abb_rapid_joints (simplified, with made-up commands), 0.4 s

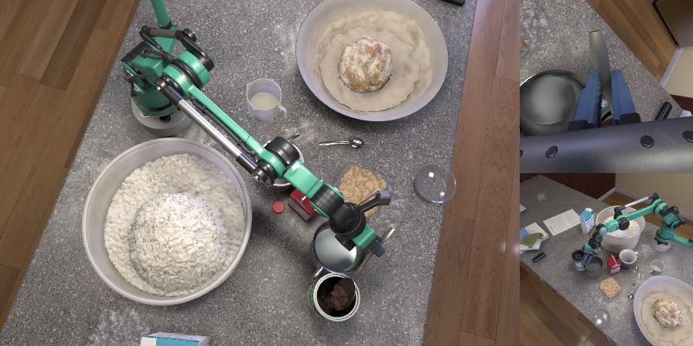R joints 27 48 94 13 52 94, 511 -228 185, 63 -13 -77, 60 -55 58, 10. Camera 341 -372 959, -8 28 -96, 96 27 0
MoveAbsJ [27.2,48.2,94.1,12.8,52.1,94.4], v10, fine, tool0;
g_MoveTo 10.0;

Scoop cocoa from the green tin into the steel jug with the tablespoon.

MoveAbsJ [27.1,47.8,87.8,12.7,52.1,94.7], v80, fine, tool0;
g_MoveTo 0.4;
